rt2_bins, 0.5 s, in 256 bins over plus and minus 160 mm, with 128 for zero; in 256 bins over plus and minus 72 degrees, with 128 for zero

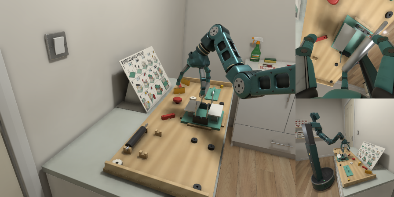R 184 -572 177, 0 -1 -100, -84 54 0, 148, tips 0 -84 153, 71 41 150, -73 42 150. Base. Camera 549 287 528, -14 -90 -42, -99 16 -1

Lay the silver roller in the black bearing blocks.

0 124 129 106 128 128 127 22 128 128 128 128 128 128 128 128 128 128 128 128
